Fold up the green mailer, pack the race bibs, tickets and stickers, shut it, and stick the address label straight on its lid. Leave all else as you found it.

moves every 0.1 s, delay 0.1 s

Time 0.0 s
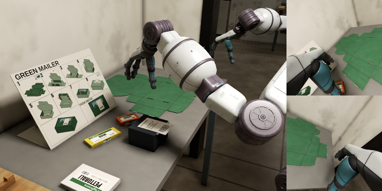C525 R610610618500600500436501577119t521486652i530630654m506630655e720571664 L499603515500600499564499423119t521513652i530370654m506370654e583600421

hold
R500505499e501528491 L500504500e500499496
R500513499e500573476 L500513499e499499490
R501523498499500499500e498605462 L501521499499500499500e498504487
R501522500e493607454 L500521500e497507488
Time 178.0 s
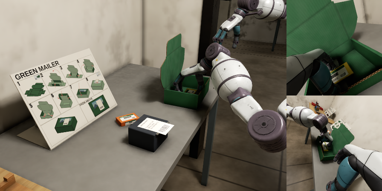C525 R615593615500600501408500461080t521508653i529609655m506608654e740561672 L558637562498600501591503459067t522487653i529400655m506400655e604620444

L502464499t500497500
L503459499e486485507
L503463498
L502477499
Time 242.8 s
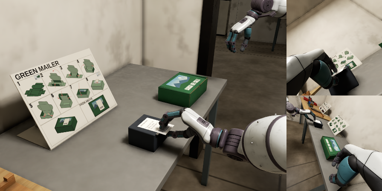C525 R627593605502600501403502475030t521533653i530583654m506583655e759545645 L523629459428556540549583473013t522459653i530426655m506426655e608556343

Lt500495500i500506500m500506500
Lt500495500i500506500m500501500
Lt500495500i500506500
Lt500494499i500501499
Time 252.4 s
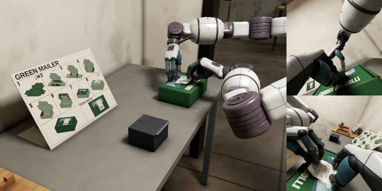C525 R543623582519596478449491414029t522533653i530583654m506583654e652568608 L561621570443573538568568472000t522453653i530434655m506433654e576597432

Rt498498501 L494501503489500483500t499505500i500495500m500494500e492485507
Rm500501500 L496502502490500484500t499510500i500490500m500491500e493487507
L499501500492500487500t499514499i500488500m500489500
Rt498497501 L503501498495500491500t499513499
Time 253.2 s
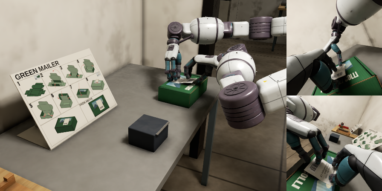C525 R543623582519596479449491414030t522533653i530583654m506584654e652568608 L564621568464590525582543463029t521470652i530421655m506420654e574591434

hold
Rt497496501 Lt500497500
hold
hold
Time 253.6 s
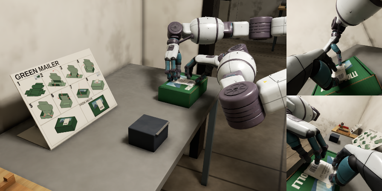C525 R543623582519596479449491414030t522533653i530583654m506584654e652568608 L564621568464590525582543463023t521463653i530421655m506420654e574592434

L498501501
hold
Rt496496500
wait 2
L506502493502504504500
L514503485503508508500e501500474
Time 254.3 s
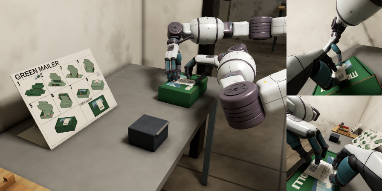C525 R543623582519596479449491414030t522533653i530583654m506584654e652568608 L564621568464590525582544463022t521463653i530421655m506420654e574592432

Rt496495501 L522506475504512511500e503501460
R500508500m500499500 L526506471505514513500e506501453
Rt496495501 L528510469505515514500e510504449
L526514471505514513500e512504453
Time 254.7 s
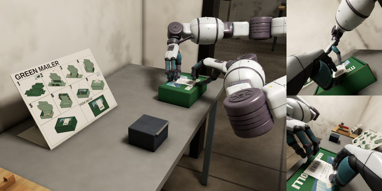C525 R543623582519596478449491414030t522533653i530583654m506583654e652568608 L573622558454581537566559454022t521463653i530421655m506420654e576592415

L517524481503509508500e512508468
L506532493502504503500e510511485
L498532502e507512497
L494528504e505510500
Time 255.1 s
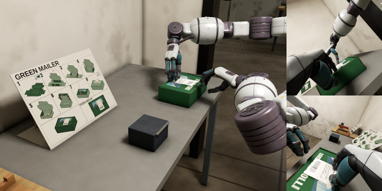C525 R543623581519596478449491414031t521532653i530583654m506583654e652568608 L579629552450574545555567450022t521463653i530421655m506420654e580595407

R501510501 L493517504e502505502
R501509501 L493510503
L495505503
R500509501 L497503502
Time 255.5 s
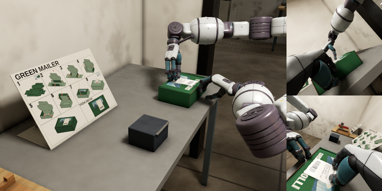C525 R543623582519596478449491414030t521533653i530583654m506583654e652568608 L577637554451574545555567450022t521463653i530421655m506420654e581598407

hold
hold
hold
R503509500
R506508498
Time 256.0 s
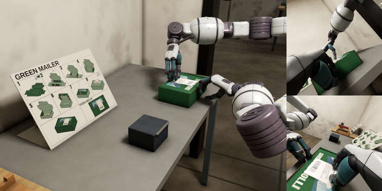C525 R544623581519596479449491414030t520533653i530583654m506583654e653568608 L576637554451574545555567450022t521463653i530421655m506421654e581598408

R510508495 Lm500499501
R513508493t501495501
R516509491t504495501 Lm500498501
R518508490t505496501
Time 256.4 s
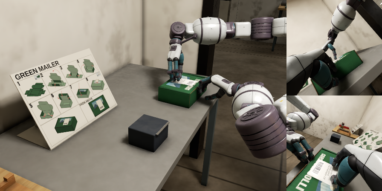C525 R547623579518596479449491414030t515533653i530583654m506583654e656569611 L576637554451574546555567450022t521463653i530421655m506422654e581598407

R518508490t507496501
R518508490t507496502
R517508490t507496502
R518508490t507497502 Lm500497501
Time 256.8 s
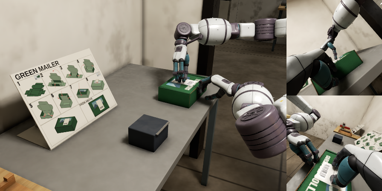C525 R553623576518596479449491414030t518532653i530583654m506583654e663571617 L576637554451574546555567450022t521463653i530421655m506422654e581598407

R518508490t507497501
R517507491
R516507491
R515507492 Lm500497500
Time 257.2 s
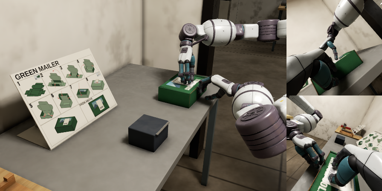C525 R561624571519596479449491414031t524532654i530583654m506583654e670573621 L576637554451574546555567450022t521463653i530421655m506421655e581598407

R511507493t501497500
R507507496
R504507498t500498500m500501500
hold
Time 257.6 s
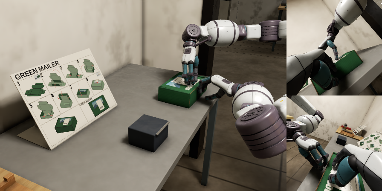C525 R564624570519596478449491414031t524532653i530583654m506583654e673574623 L576637554451574545555567450022t521463653i530421655m506421654e581598407

Rt499499500 Lm499496501
Rt498505499i500497500m500498500 Lm499496502
R501505500t499511498i500494499m500496499 L499500500500501500500
R500499500t499515497i500491498m500495499 L499497495499504500500
R501490501i500494498 L497493489499508500500m500497501
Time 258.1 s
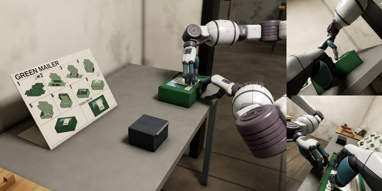C525 R564624569519596478449490414022t523538652i530579654m506582654e673575623 L577637554451574546554567450023t521463653i530421655m505420655e581597406

R503474508t499492502i500506501m500503501 L490486478500515500500
R507462514500501500500i500508502e508481511 L485481470500522500500m501501499e501453440
R511465516501502500500e514481514 L484481470500521500500m500503499e503454445
R509482510500502500500e511490509 L491489483500512499500m500503499
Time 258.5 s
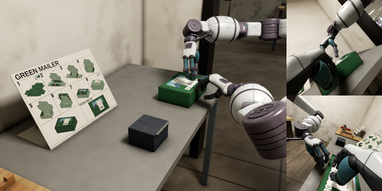C525 R565613573518596478448490415027t522535653i530582654m506583654e676569627 L573631545461574555541567438023t521463653i530421655m506418655e581582387

hold
L499501502
hold
hold
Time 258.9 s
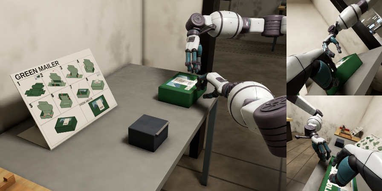C525 R567611575518596477447490416030t522533653i530583655m506583654e677568628 L572630543466574557538567436022t521463653i530421655m506421655e581580385

hold
hold
hold
R508490508501502500500 L494494491500508500500
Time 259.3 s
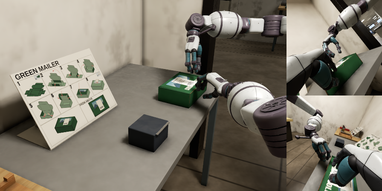C525 R567611575518596477447490416030t522533653i530583655m506583654e677568627 L572630543466574558538567436022t521463653i530421655m506421655e582580384

R518481515503505501500 L489486480499515500500
R533477521505511502500 L483478469497518499500
R543484520506515502500e559485529 L485476468494517497500
R539490518505514502500 L486478474493512497500
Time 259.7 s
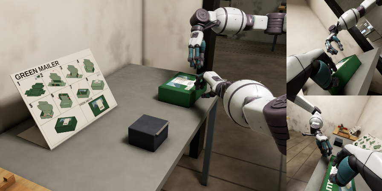C525 R573605580516597480441493419030t522533653i530583655m506583654e687565633 L568625537475575561527566430022t521463653i530421655m506421655e584572375

R527494513503510501500 L491483483493506497500
R519498510502507500500 L493489487492502497500e496463496
R517497509502506500500 L492489488492500498500e496463498
R518496508502507501500 L494489487492500498500e497464499
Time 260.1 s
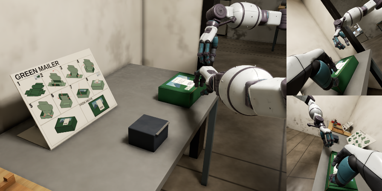C525 R587602587510598484428496430030t522533653i530583655m506583654e707560641 L564618527485583555522556420022t521463653i530421655m506421655e584552369

R519495508502507501500 L496488488492501498500e497461500
R520496509502507501500 L496488488492501498500e498462501
R518496509502506501500 L494488489492500498500
R518497508502507500500 L494490488492500498500
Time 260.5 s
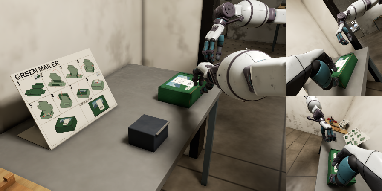C525 R594600589508599486423497437030t522533653i530583655m506583654e715559644 L563614523488587547522549416022t521463653i530421655m506421654e583541368

R518496508502507500500e515497502 L495489489492500498500e499457506
R518496508503507501500e525491504 L495489489492500498500e500458507
R518496508502506501500 L496489489491500498500e501458510
R518495508502506501500 L495488490492500498500
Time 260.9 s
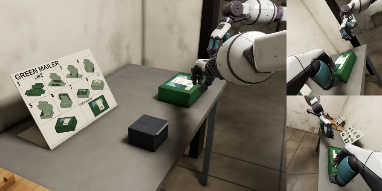C525 R602599593505599489416499445030t522533653i530583655m506583654e728555646 L561610517491593537523538410022t521463653i530421655m506421654e584521370

R517497508502506500500 L495490490492499498500e503460510
R516497508502506501500 L494490490492499499500e504473505
R516496508502506501500 L494490489492500499500e505484500
R520495508503507501500 L494489488491500498500e505487498
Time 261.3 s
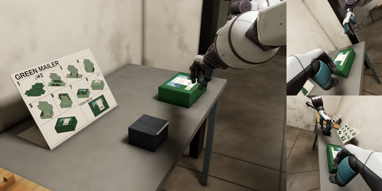C525 R608597597503600491412499453030t522533653i530583655m506583654e738553646 L559605512492596527524528407022t521463653i530421655m506421654e586510372

R526494511504510501500 L493486484489500497500e506488497
R532492515504512501500 L492481481487500496500e506495494
R534493515504512501500 L493480480486500496500e505503491
R531493514504511501500 L494482481487500496500e503506493
